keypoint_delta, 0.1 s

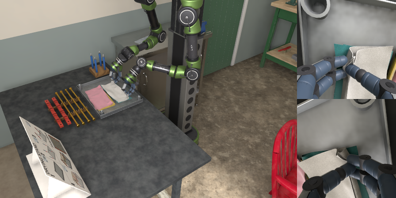R -257 1083 1645, -20 97 -15, 90 24 37, 0, tips 0 6 140, 12 9 144, -12 9 145. L -147 1083 1487, -20 97 -14, -80 -25 -54, 0, tips 0 6 141, 12 -7 144, -12 -5 145. Base. Camera 1918, 0 61 80, 100 0 0

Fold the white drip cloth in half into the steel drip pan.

R502503501497498499497499499t500514491i500488495m500486494 L503503501497498499497499499t500486493i500510495m500515492 B500500500
